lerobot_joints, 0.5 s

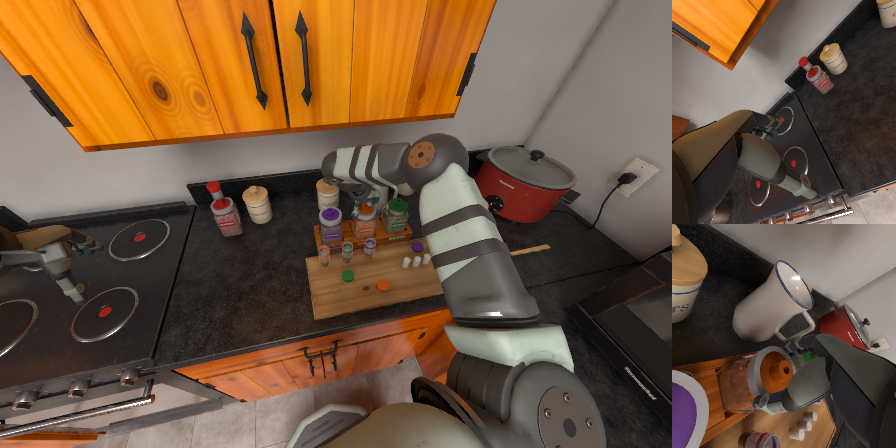R joints 117 20 33 72 70 -5 27, 589 -359 145, 0 0 -100, 31 -95 0, 67, tips 14 2 104, 20 82 105, 5 82 105, -9 36 47. L joints 170 35 31 119 48 -16 -18, 473 232 350, 0 0 -100, -100 0 0, 81, tips 13 10 103, 18 -89 104, 3 -89 105, -11 -90 102. Torso joints 825. Base. Camera 129 -33 668, 61 -30 -73, -43 -90 0
{"right_j1.pos": 116.6, "right_j2.pos": 20.1, "right_j3.pos": 33.2, "right_j4.pos": 72.3, "right_j5.pos": 70.4, "right_j6.pos": -5.0, "right_j7.pos": 27.4, "right_grip.pos": 83, "right_thumb_x.pos": 14.3, "right_thumb_y.pos": 2.0, "right_thumb_z.pos": 104.5, "right_index_x.pos": 20.2, "right_index_y.pos": 81.6, "right_index_z.pos": 104.9, "right_middle_x.pos": 5.0, "right_middle_y.pos": 81.6, "right_middle_z.pos": 104.9, "right_ring_x.pos": -8.9, "right_ring_y.pos": 36.0, "right_ring_z.pos": 46.8, "left_j1.pos": 170.0, "left_j2.pos": 35.1, "left_j3.pos": 30.5, "left_j4.pos": 119.0, "left_j5.pos": 47.7, "left_j6.pos": -16.1, "left_j7.pos": -18.4, "left_grip.pos": 100, "left_thumb_x.pos": 12.6, "left_thumb_y.pos": 10.3, "left_thumb_z.pos": 103.3, "left_index_x.pos": 17.7, "left_index_y.pos": -89.0, "left_index_z.pos": 104.3, "left_middle_x.pos": 3.4, "left_middle_y.pos": -89.5, "left_middle_z.pos": 105.3, "left_ring_x.pos": -10.6, "left_ring_y.pos": -90.1, "left_ring_z.pos": 102.1, "t1.pos": 825.3, "forward.pos": 0.0, "left.pos": 0.0, "turn_left.pos": 0.0}

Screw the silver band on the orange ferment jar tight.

{"right_j1.pos": 118.8, "right_j2.pos": 20.7, "right_j3.pos": 30.4, "right_j4.pos": 76.2, "right_j5.pos": 66.1, "right_j6.pos": -4.2, "right_j7.pos": 25.9, "right_grip.pos": 94, "right_thumb_x.pos": 14.0, "right_thumb_y.pos": -5.1, "right_thumb_z.pos": 104.3, "right_index_x.pos": 20.2, "right_index_y.pos": 86.5, "right_index_z.pos": 105.0, "right_middle_x.pos": 5.1, "right_middle_y.pos": 87.1, "right_middle_z.pos": 104.9, "right_ring_x.pos": -8.8, "right_ring_y.pos": 35.7, "right_ring_z.pos": 47.5, "left_j1.pos": 170.1, "left_j2.pos": 35.0, "left_j3.pos": 30.6, "left_j4.pos": 118.9, "left_j5.pos": 47.7, "left_j6.pos": -16.3, "left_j7.pos": -18.3, "left_grip.pos": 100, "left_thumb_x.pos": 12.6, "left_thumb_y.pos": 10.3, "left_thumb_z.pos": 103.3, "left_index_x.pos": 17.8, "left_index_y.pos": -89.0, "left_index_z.pos": 104.3, "left_middle_x.pos": 3.4, "left_middle_y.pos": -89.5, "left_middle_z.pos": 105.3, "left_ring_x.pos": -10.6, "left_ring_y.pos": -90.1, "left_ring_z.pos": 102.1, "t1.pos": 824.8, "forward.pos": -0.1, "left.pos": 0.1, "turn_left.pos": 0.0}
